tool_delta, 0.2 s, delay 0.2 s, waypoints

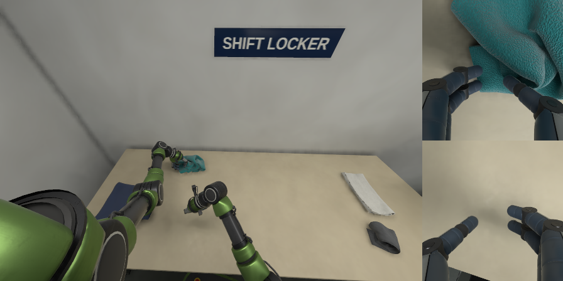R -73 738 299, -12 97 23, 93 2 38, 40, tips 0 -29 146, 12 28 147, -12 28 147. L -219 830 634, 12 99 5, 96 -13 24, 28, tips 0 23 145, 12 -22 147, -12 -22 147. Base. Head 15 42. Camera 1670, 0 67 74, 100 0 0

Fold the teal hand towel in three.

R500500500500499499500t500500500i500500500m500500500 L503500511500500500501t500500500i500500500m500500500 B500500500 E501500
